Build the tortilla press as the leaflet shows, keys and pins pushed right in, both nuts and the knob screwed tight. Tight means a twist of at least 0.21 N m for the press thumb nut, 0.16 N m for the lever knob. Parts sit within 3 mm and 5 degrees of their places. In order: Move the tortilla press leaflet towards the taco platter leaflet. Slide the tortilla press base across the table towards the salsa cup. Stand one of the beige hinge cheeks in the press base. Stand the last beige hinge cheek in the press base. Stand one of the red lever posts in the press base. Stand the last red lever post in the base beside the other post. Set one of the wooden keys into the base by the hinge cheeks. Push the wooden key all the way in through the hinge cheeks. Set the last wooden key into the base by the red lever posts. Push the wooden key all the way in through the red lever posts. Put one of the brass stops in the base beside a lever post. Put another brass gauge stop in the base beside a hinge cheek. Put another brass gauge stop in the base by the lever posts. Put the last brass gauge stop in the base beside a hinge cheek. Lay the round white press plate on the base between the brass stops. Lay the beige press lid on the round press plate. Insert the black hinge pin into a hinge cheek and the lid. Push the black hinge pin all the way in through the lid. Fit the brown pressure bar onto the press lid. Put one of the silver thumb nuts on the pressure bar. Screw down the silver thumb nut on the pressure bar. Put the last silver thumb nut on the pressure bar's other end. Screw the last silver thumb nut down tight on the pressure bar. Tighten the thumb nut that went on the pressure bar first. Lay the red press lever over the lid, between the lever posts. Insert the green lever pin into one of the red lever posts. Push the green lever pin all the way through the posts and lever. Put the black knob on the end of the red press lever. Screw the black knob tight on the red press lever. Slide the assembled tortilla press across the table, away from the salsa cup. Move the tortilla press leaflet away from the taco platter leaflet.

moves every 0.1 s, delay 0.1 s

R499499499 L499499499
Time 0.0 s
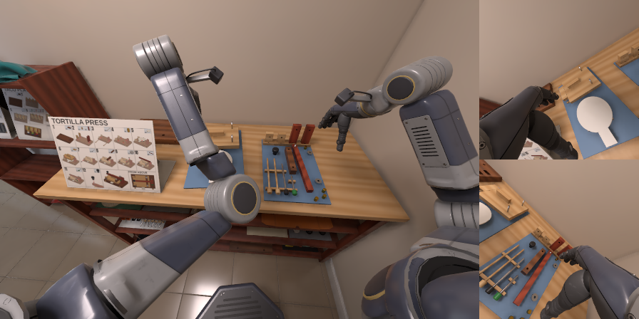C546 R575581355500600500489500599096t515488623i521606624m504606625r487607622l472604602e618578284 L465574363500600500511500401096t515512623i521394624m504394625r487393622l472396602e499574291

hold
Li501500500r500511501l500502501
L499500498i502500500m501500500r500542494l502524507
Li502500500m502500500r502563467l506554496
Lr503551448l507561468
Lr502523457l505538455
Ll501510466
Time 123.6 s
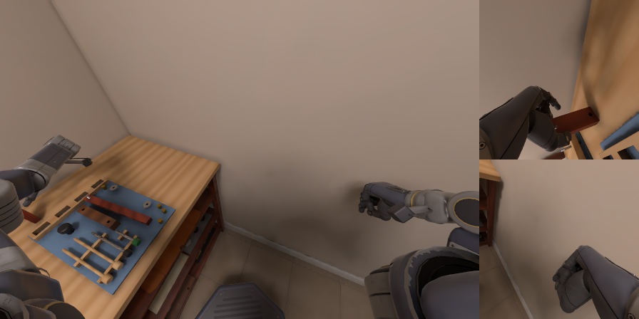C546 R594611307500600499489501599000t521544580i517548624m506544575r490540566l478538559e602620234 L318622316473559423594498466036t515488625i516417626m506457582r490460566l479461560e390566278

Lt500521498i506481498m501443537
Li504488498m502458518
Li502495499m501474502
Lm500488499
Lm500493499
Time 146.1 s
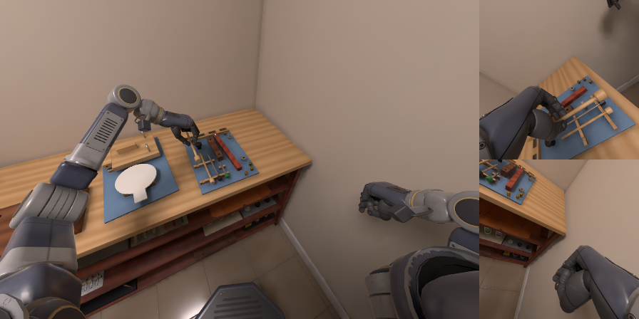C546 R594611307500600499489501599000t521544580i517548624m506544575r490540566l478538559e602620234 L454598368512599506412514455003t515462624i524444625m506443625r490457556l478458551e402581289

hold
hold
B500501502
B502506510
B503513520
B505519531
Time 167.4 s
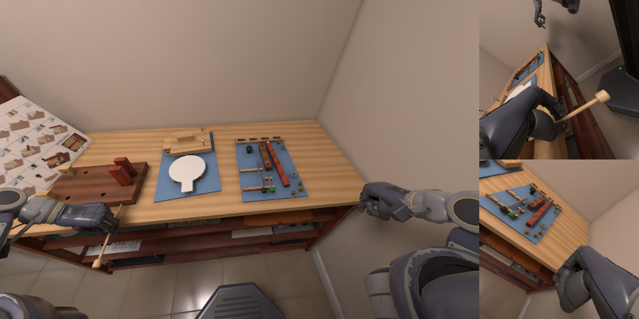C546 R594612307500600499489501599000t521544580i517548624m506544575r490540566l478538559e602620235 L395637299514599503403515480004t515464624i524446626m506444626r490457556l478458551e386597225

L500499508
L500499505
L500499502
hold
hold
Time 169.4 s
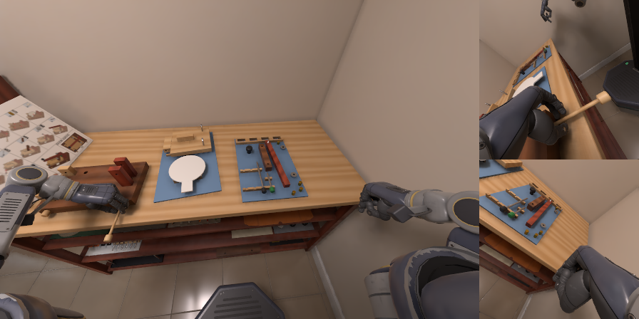C546 R594612307500600499489501599000t521544580i517548624m506544575r490540566l478538559e602620234 L393637316514599503403514480015t515469624i524438626m507438625r490458558l478459553e383594241

Lr500500504l501501504
Lr500499503
Li500501500r500500502l500500502
L501498499r500500502
L501489496
L500481491r500500501l501500501
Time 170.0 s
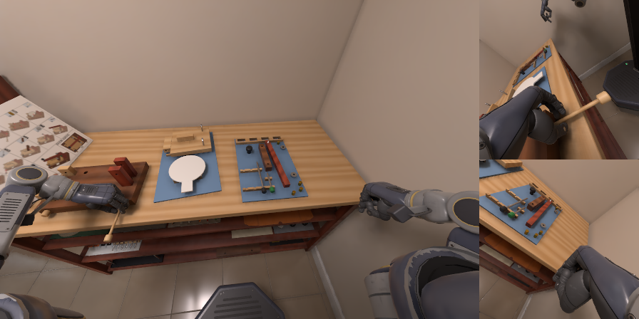C546 R594612307500600499489501599000t521544580i517548624m506544575r490540566l478538559e602620234 L393637315514599503403514480014t515468624i524439626m507438625r490459565l478461558e383593240

L500485475503501501500
L502495459506501501500e504509455
L502499449508501501500e510513446
L501500446508502501500e516514447
L501504450507502501500e520514453
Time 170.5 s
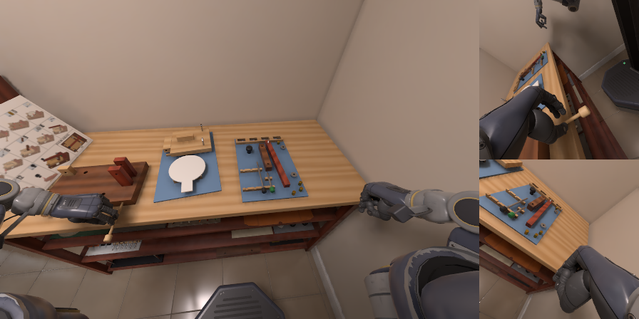C546 R594611307500600499489501599000t521544580i517548624m506544575r490540566l478538559e602620235 L394631297512598513402514483014t515468624i524439626m507438625r490459566l479461559e388598218

L502508459505502501500
L501514481503501500500
L499517503
L497512520
L496505529
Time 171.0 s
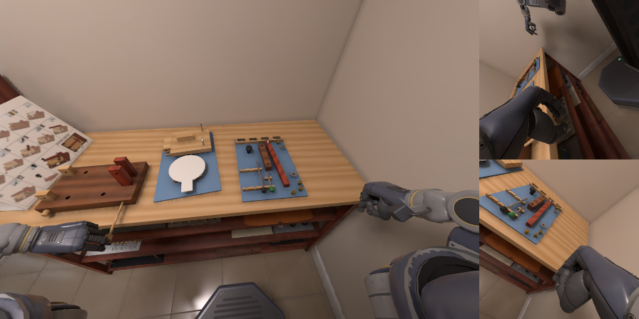C546 R594611307500600499489501599000t521544580i517548624m506544575r490540566l478538559e602620235 L393638287511597519402514486014t515468624i524439626m507438625r490459566l479461559e393603212

L496501532e486492528
L497499532e487491528
L497499532e490493529
L496499531e492493529
L496499528e493493526
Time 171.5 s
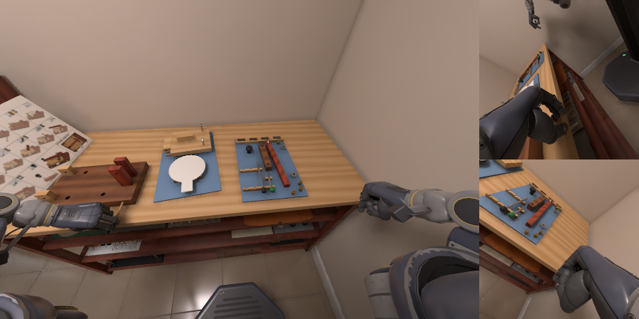C546 R594611307500600499489501599000t521544580i517548624m506544575r490540566l478538559e602620235 L391638305511598519402514486014t515468624i524439626m507438625r490459566l479461559e386599227

L498499524
L499499516
L499499508
L499499503
hold
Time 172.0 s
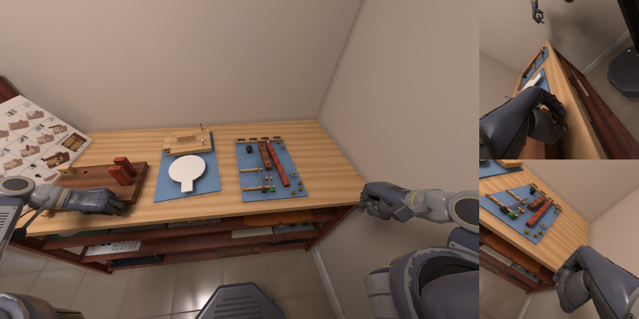C546 R594611307500600499489501599000t521544580i517548624m506544575r490540566l478538559e602620234 L389638314511598519402514486014t515468624i524439626m507438625r490459566l479461559e385597235

Lm499501500
hold
L501500500
hold
L503495498t500504500i500496499m500497499
L506486495m500496499
L518481496499500500500t500503500i500497500m500496500
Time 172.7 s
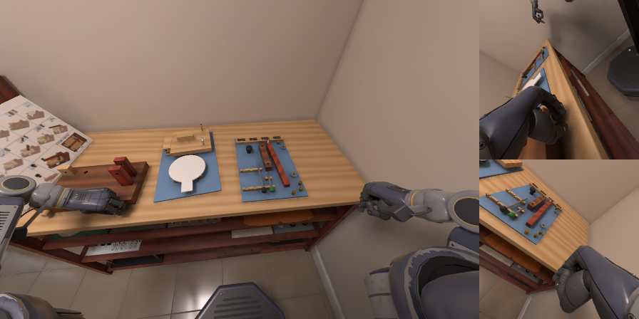C546 R594611307500600499489501599000t521544580i517548624m506544575r490540566l478538559e602620235 L390637314511598519402514486017t515469624i524437625m506437625r490459566l479461559e385597234

L536483501499500501500e500500496
L551486506498501501500m500500501e501502501
L557486508498501501500e502503507
L560486509498500501500e502503512
L560486508e501500517
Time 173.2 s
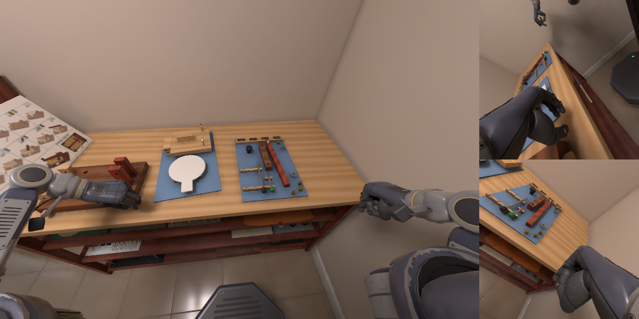C546 R594611307500600499489501599000t521544580i517548624m506544575r490540566l478538559e602620235 L413628317509598516402511486021t515471624i524435625m506435626r490459566l479461559e385598236

L560486508499501500500
L559487508498501501500
L560488509e503495533
L560490509499500501500e505493537
L560493508499500501500e509494541
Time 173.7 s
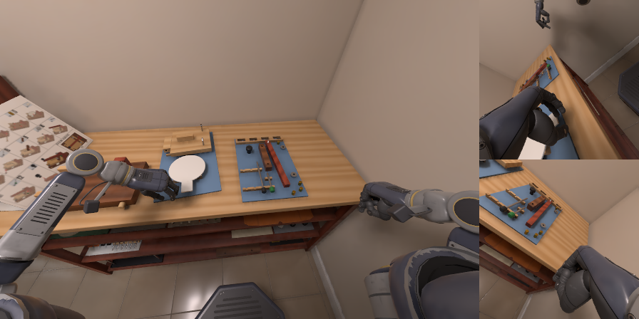C546 R594611307500600499489501599000t521544580i517548624m506544575r490540566l478538559e602620234 L446622323507599512401509487021t515471624i524435625m506435626r490459566l479461559e386595252

L561495509499500500500e513493544
L561496509498500500500e518492546
L560498509e523491547
L560499509499501501500
L560499509499501501500
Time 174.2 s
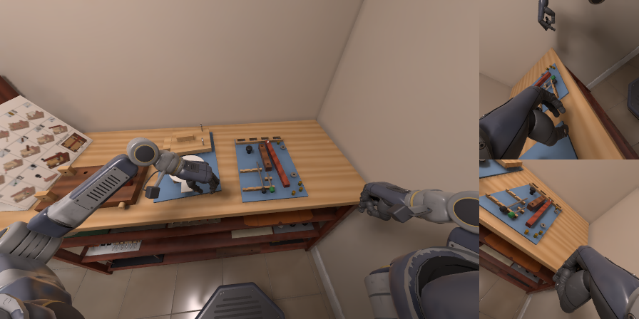C546 R594611307500600499489501599000t521544580i517548624m506544575r490540566l478538559e602620234 L480620328505599509401507487021t515471624i524435625m506435626r490459566l479461559e396590278

L561500509499500501500e538490543
L560502509499500501500e541489539
L559504509499500500500e545492534
L559506510499500500500e550494530
L559508510499500501500e553493526
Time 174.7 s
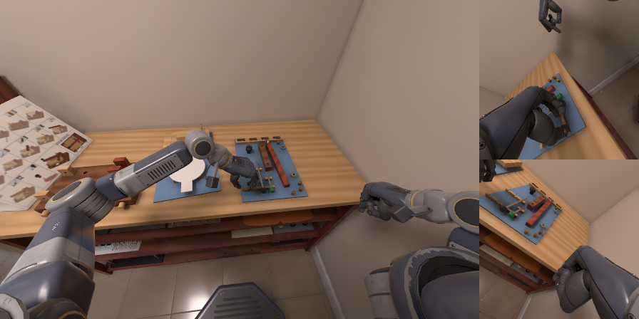C546 R594611307500600499489501599000t521544580i517548624m506544575r490540566l478538559e602620234 L513621334503600505401504488021t515471624i524435625m506435626r490459566l479461559e420585299

L559510510499500501500e555493521
L559511509499500500500
L558511509499500500500
L556511510499500501500
L554510510499501501500e562492499
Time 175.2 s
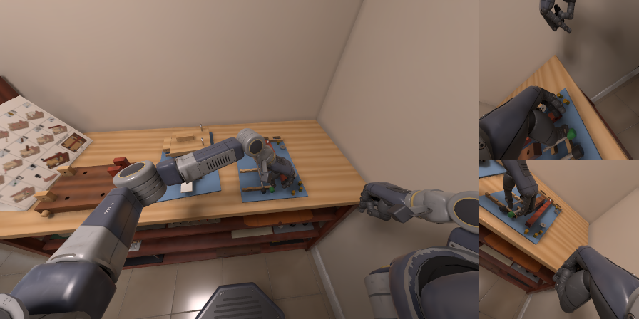C546 R594611307500600499489501599000t521544580i517548624m506544575r490540566l478538559e601620234 L542626339502600502401502488021t515471624i524435625m506435626r490459566l479461559e445583307

L545509508e554492495
L532506506
L517503504
L505501502
L500500501500499500500
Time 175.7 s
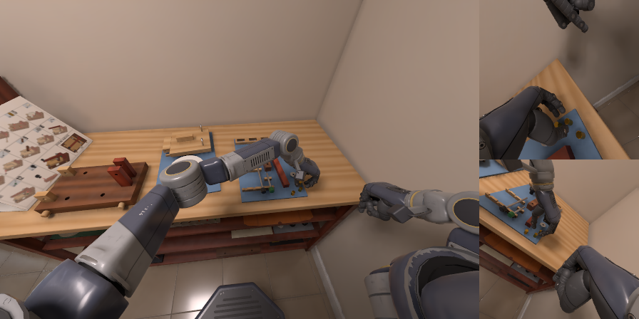C546 R594612307500600499489501599000t521544580i517548624m506544575r490540566l478538559e601620234 L564630343500600500401500489021t515471624i524435625m506435626r490459566l479461559e470580305

hold
L499499499
L498503499
L496511499
L496516499500501500500
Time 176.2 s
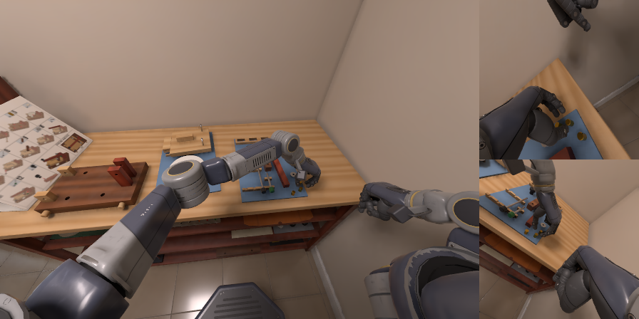C546 R594612307500600499489501599000t521544580i517548624m506544575r490540566l478538559e601620234 L564632343500600500401500488021t515471624i524435625m506435626r490459566l479461559e470581305

L498516499
L499511498
L499504498
hold
hold
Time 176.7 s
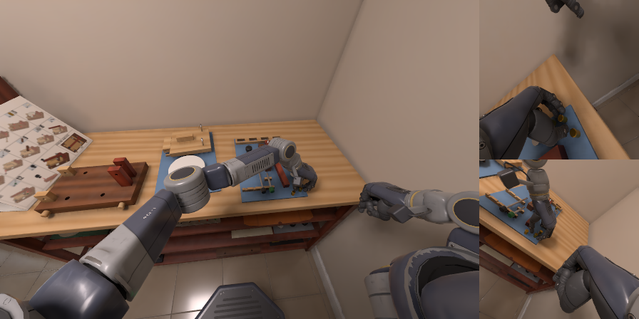C546 R594612307500600499489501599000t521544580i517548624m506544575r490540566l478538559e601620234 L564638343500600500401500489021t515471624i524435625m506435626r490459566l479461559e471584304

Lt500496500i500505500m500506500
hold
Lt500496500i500505500m500506499
Lt500496500i500506500m500506499
Lt500496500i500506500m500505500
Lt500496500i500506500m500505500
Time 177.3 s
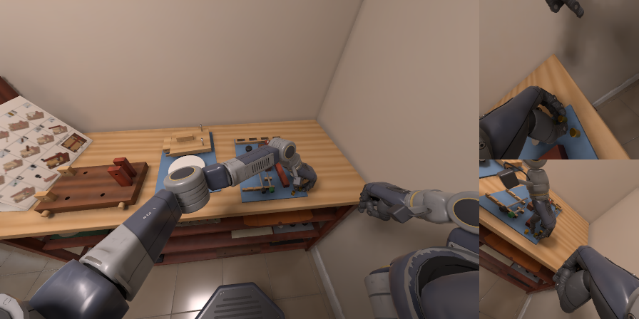C546 R594612307500600499489501599000t521544580i517548624m506544575r490540566l478538559e601620234 L564638343500600500401500489009t515466624i524442626m506443625r490459566l479461559e471584304

Lt500498499i499502499m500500499
Lt501493498i499503498m500502498r500500499l500500499
L499500499t501488496i498505497m500504497r500500497l500500497
hold
Li499507498m500505498r500500497
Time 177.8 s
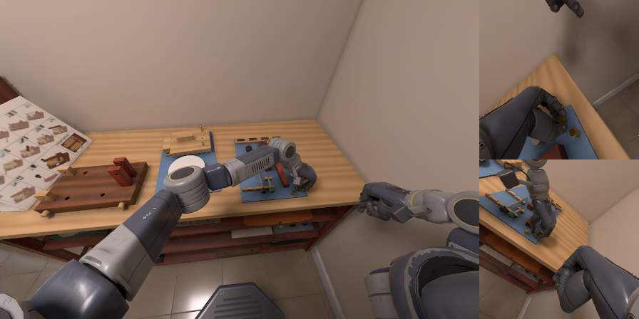C546 R594612307500600499489501599000t521544580i517548624m506544575r490540566l478538559e601620234 L564638343500600500401500489006t515465624i524444625m506444625r490459564l479461557e471584304

Lr500500497l501499498
Ll501499498
Lr500500497l500499498
hold
L499493499i498506498r500499497l500500498
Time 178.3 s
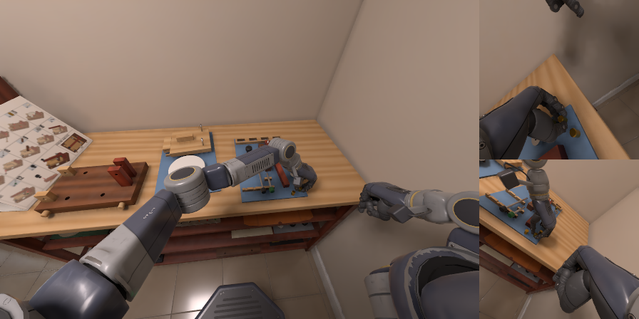C546 R594612307500600499489501599000t521544580i517548624m506544575r490540566l478538559e601620234 L564638343500600500401500489005t515465624i524444626m507444625r490459560l479459554e471584304

L499482499
L499469499501497500500r499499498l500499498e495484506
L499459499500493500500e492478507
L498450499500490500500e492474507
L496442499500487500500r500499499l500500499e493469507
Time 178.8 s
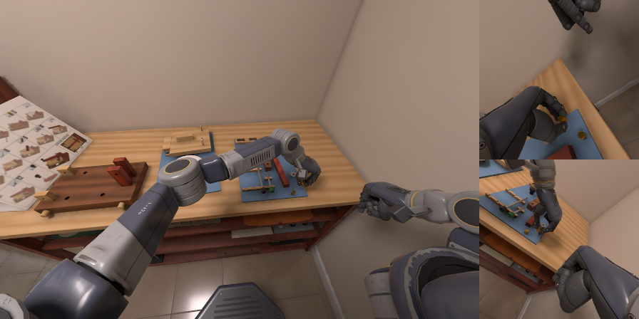C546 R594611307500600499489501599000t521544580i517548624m506544575r490540566l478538559e601620234 L564626343500600500401500484006t515465624i524444626m507444625r490458557l478459552e469578306

L486442500500484500500e484470507
L471449502500482500500e473472508
L455464504500482500500e458480506
L444482505499483500500e451490504
L439494506499485500500e446497499
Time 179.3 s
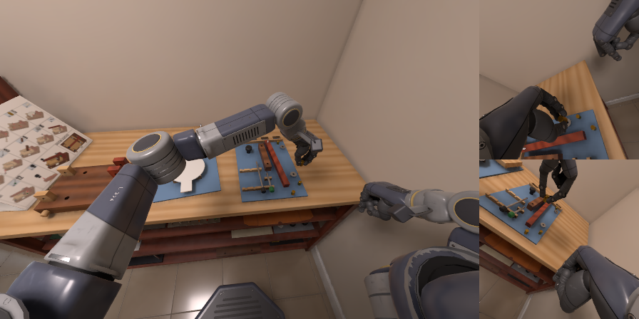C546 R594611307500600499489501599000t521544580i517548624m506544575r490540566l478538559e601620234 L552599345500600501410501456006t515465624i524444626m507444625r490458556l478459551e455563310

L437500506499486500500e446501495
L437500506500486500500e446502490
L437500505500485500500e450502487
L437500505499485501500e453501484
L437500506499486501500e454503480
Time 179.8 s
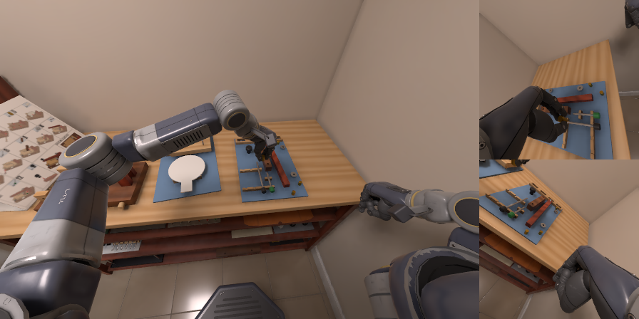C546 R594611307500600499489501599000t521544580i517548624m506544575r490540566l478538559e602620234 L515597348501600501429501430006t515465624i524444626m507444625r490458556l478459551e420563304

L437499506499486500500e458503478
L437499506500486500500e460503475
L437500506500486501500e464503474
L438500506500486501500e466503472
L438500506499486500500e468503470
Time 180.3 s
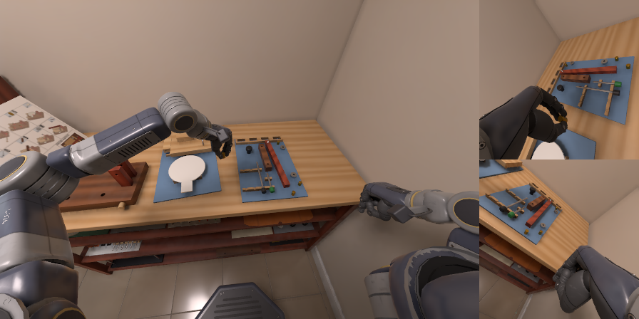C546 R594611307500600499489501599000t521544580i517548624m506544575r490540566l478538559e602620234 L481598351500600501450501413006t515465624i524444626m507444625r490458556l478459551e398565289

L438499506499486500500e471503469
L438499506500486500500e476504470
L438500506500486501500e478503470
L438500506500486501500e482502473
L438500506500485500500e486502476
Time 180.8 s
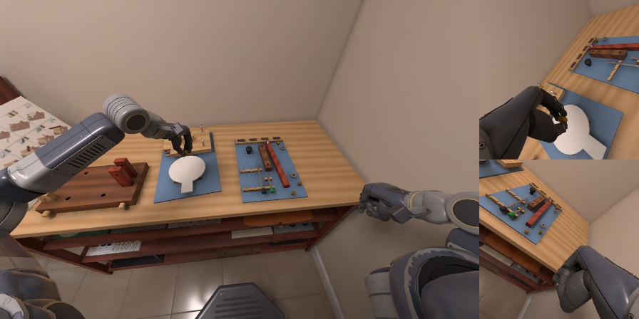C546 R594612307500600499488501599000t521544580i517548624m506544575r490540566l478538559e601620234 L450599354501600500472500404006t515465624i524444626m507444625r490458556l478459551e388567275

L438499506500485500500e488503477
L438499506500486501500e489500478
L438500506500486501500e492499483
L438499506500486500500e494499486
L438499506500486500500e496498490
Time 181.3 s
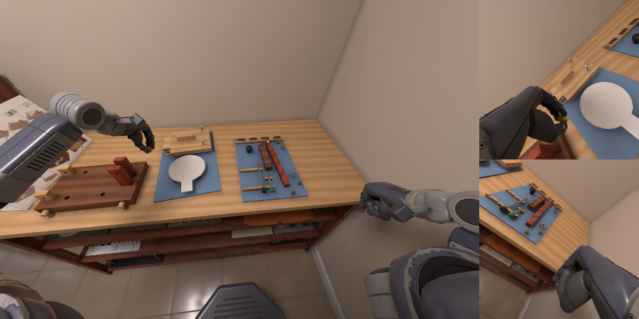C546 R594611307500600499489501599000t521544580i517548624m506544575r490540566l478538559e602619234 L412597357501600500502500400006t515465624i524444626m507444625r490458556l478459551e381567261

L438499506500485501500t502489497e497498492
L439501506500485501500e499500497
L440505506501485500500e500501500
L445516505501483500500e501505502
L454533504500481501500e502511503
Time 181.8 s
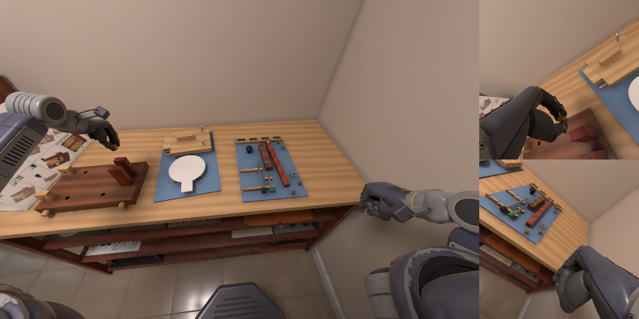C546 R594612307500600499489501599000t521544580i517548624m506544575r490540566l478538559e601620234 L378600360501600500531500405005t516465624i524444626m507444625r490458556l478459551e380568259

L469546503500482501500e503517503
L485552502500484501500e504521502
L497548500501488501500e504520502
L502536499501492501500
L502520499500495500500
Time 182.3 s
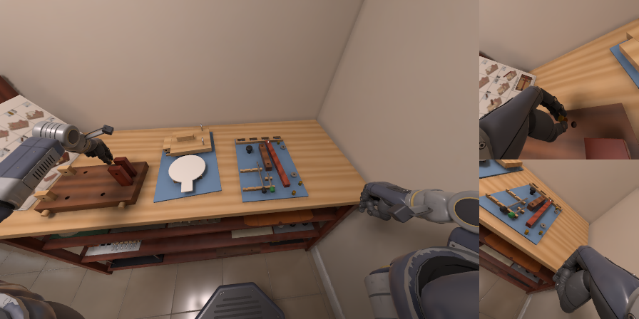C546 R594611307500600499489501599000t521544580i517548624m506544575r490540566l478538559e602620234 L366622361501600500555499417005t516465624i524444626m507444625r490458556l478459551e382576260

L502508499
hold
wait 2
L500499499
L500500499
L501503498501499501500
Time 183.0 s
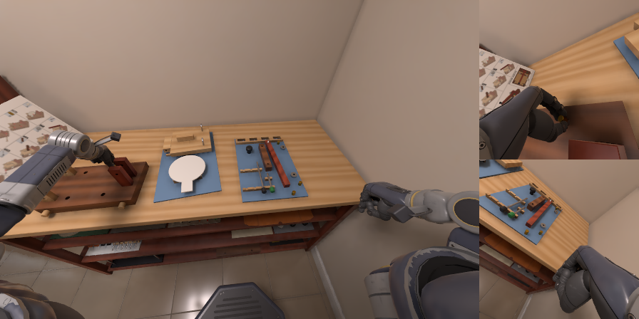C546 R594611307500600499489501599000t521544580i517548624m506544575r490540566l478538559e602620234 L366628361501600500559499419005t516465624i524444626m507444625r490458556l478459551e382578261

L502506497
L501507497501500501500
L500506498
hold
hold
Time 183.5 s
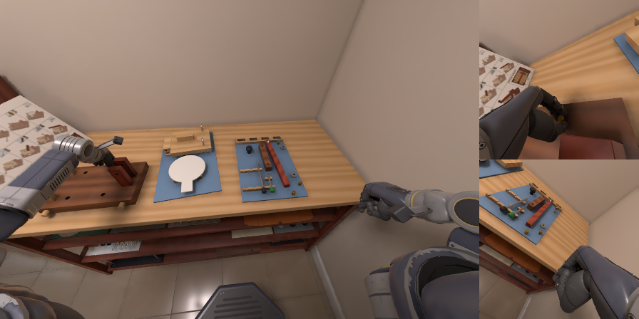C546 R594611307500600499489501599000t521544580i517548624m506544575r490540566l478538559e602620234 L367631361499600501559502420005t516465624i524444626m507444625r490458556l478459551e382580259

L500501499t501492497i499505498m499504498
Lt500497499i500502499m500501499
Lt500501500i500499500m500499500
Lt500502500i500498500m501497500
Lt500503500i500496500m500497500
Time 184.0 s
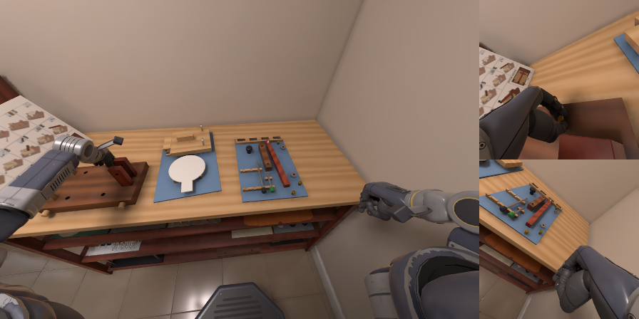C546 R594611307500600499489501599000t521544580i517548624m506544575r490540566l478538559e602620234 L366631361499600501559502420007t515466624i524443626m507443625r490458556l478459551e382580260

Lt500504500i500496500m500496500
Lt500504500i500496500
Lt500505500
Lt500504501i500497501
hold
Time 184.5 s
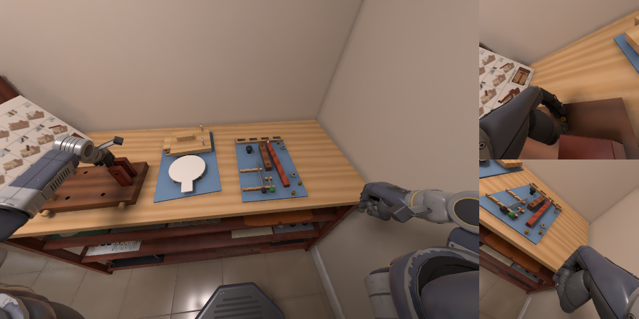C546 R594611307500600499489501599000t521544580i517548624m506544575r490540566l478538559e602620234 L366631361499600501559501420015t515469624i524439625m507439625r490458556l478459551e382580260

Lt500503501
hold
Li500498500
Lt500497501i500505500m500504501r500502510l501502509
Lt500496500i500506499m500505500
Lt500495500i500507499m500505500
Lt500493500i500507500m500506500
